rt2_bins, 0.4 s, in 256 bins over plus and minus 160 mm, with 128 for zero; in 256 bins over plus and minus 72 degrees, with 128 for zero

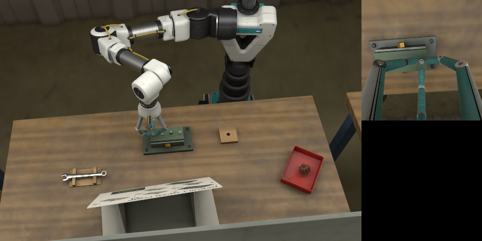R 486 -371 88, 0 0 -100, -45 -89 0, 21, tips 0 -17 200, 15 9 200, -15 8 200. Base. Camera 1268 -207 1423, -53 -4 -85, -4 100 -2

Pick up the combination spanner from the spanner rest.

0 135 117 152 128 128 128 224 128 128 128 128 128 128 128 128 128 128 128 128
